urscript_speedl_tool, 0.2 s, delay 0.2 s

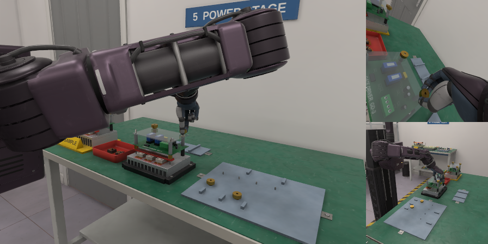R 5 199 703, 0 100 -1, 12 1 99, 14, tips 13 26 104, 20 53 105, 5 53 105, -8 34 51, -17 33 47. Base. Camera 324, 1 24 97, 100 -2 0

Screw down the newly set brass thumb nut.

speedl(in_tool([0.002, -0.001, 0.003, 0.01, 0.01, 2.07]), a=5)
rq_move(255)
set_thumb([0.000, 0.000, 0.000])
set_index([0.000, 0.000, 0.000])
set_middle([0.000, 0.000, 0.000])
set_ring([0.000, 0.000, 0.000])
set_little([0.000, 0.000, -0.005])
set_base([0.000, 0.000, 0.00])
